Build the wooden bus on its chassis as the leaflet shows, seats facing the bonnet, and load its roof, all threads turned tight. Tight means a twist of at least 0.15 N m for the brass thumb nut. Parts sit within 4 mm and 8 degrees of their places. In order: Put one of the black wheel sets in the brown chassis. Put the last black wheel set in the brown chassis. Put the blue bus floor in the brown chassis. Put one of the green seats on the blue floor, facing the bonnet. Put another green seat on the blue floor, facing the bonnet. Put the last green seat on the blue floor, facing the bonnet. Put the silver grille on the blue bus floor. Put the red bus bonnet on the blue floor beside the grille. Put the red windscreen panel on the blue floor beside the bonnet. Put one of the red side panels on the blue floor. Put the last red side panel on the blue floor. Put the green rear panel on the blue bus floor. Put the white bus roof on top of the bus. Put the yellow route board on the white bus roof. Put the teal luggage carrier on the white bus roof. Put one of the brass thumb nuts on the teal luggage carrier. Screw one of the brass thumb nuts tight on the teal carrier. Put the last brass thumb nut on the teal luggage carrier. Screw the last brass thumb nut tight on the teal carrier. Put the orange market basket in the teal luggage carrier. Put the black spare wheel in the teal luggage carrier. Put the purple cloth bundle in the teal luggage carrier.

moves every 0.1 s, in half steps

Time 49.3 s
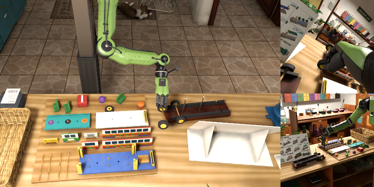C546 R544748480499598480497480402011t515536624i522561626m504561626r488555622e471692513

R555468586518508500500
R562468578520502499500
R567470569518496497500
R563478550515492498500
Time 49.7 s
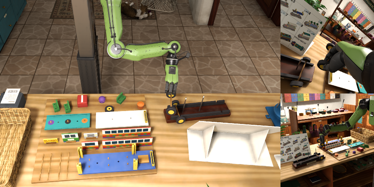C546 R556742497499600494495494400011t515535625i522560625m503560626r488555622e483700522

R550486531510492498500
R528494514506494500500
hold
R500500500
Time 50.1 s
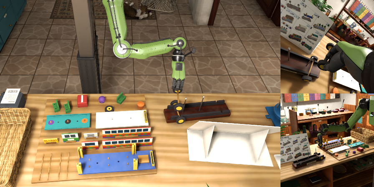C546 R563740501499600499499499400011t515535625i522560625m503560626r488555622e489701525

hold
B501500501
B508500504
B521500511
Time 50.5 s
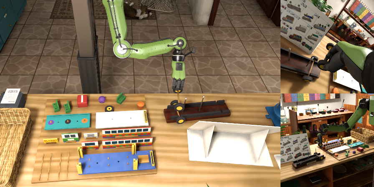C546 R564740502500600499499499400011t515535625i522560625m503560626r488555622e491701525

B536501519
B548501526
R513504503 B556501530
B560502532
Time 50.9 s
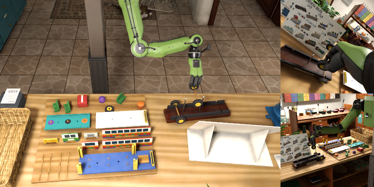C546 R591740511500600499506499400011t515535625i522560625m503560626r488555622e516701529

B560502533
B554501528
B544501522
B530501516
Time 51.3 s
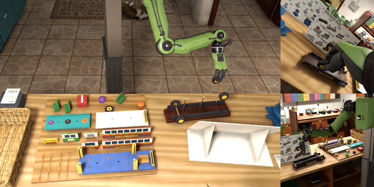C546 R623740525500600499515499401011t515535625i522560625m503560626r488555622e546701536

B515500508
hold
hold
hold
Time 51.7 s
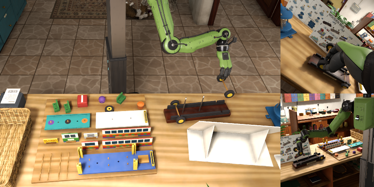C546 R627740527500600499516499401011t515535625i522560625m503560626r488555622e551701538

hold
hold
R503500500
hold
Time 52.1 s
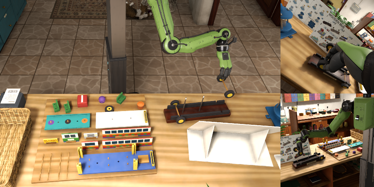C546 R628740527500600499516499401011t515535625i522560625m503560626r488555622e551701538

hold
hold
hold
R499530486500498497500
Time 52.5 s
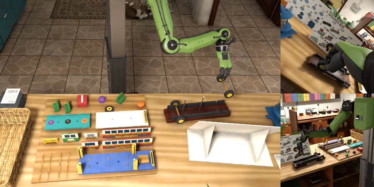C546 R628740527500600499516499401011t515535625i522560625m503560626r488555622e551701538

R495560472498496493500
R486574464499496492500
R485568466501496490500
R489542479
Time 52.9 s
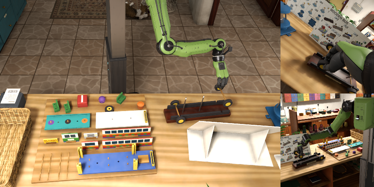C546 R626752522504600499518498402011t515535625i522560625m503560626r488555622e545702536

R495514493
hold
hold
Rt500520493
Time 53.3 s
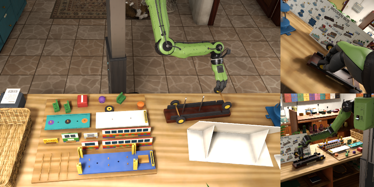C546 R626756520506600499519498402011t515535625i522560625m503560626r488555622e543702536

hold
hold
R500498500
hold
hold
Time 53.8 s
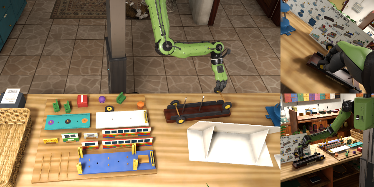C546 R626756520506600499519498402011t514535625i522560625m503560626r488555622e543702535

R498504499
R498516499e500518500
R500534500e500534500
R500548500e500544500
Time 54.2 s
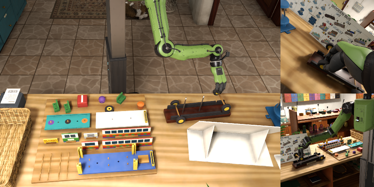C546 R625760520506600499519498402011t514535625i522560625m503560626r488555622e543705536

R502552501e500546503
R500548500e500546500
R500536500e500544497
R499520502e500530497
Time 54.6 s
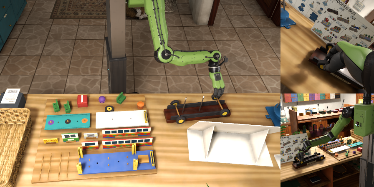C546 R626770520506600499519498402011t514535625i522560625m503560626r488555622e543715536

Re500514497
R500498500
hold
hold
R500498500
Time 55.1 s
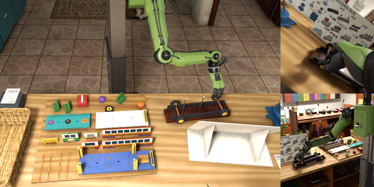C546 R626770520506600499519498402011t514535625i522560625m503560626r488555622e543717536

R500490500499502502500
R500482500
R502478501496502502500
R500480500497502503500
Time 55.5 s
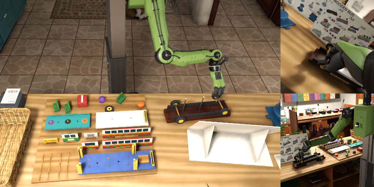C546 R626767520505600498518497402011t514535625i522560625m503560626r488555622e544716535

R500486500
hold
Rt502519493i498487495m501491496
hold
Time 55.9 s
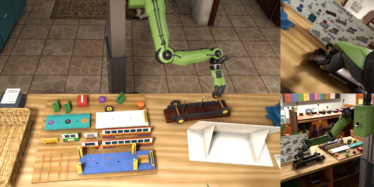C546 R626766520504600497517496402011t514535625i521560625m503560626r488555622e545716535

hold
hold
hold
R502500501
hold
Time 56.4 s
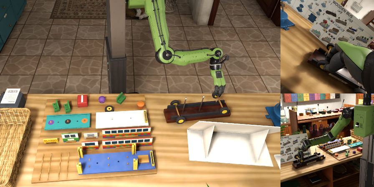C546 R626766520504600497518497402011t515535625i520560625m504560626r488555622e545716535

hold
hold
R499496502497498500500
R499492502497494500500
hold
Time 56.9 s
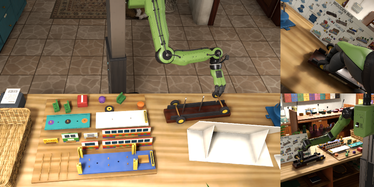C546 R626765520504600497520496402011t515535625i520560625m504560626r488555622e545716535

hold
R498500499
hold
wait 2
R500504500e501506498
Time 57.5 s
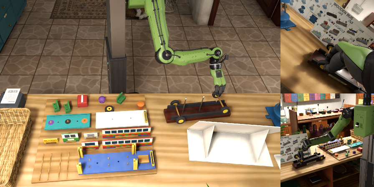C546 R626765520504600496520496402011t515535625i520560625m504560626r488555622e544715534

R500516500t500519493e501518498
R500528500e500530500
R500528500e500532500
R500518500e500522500
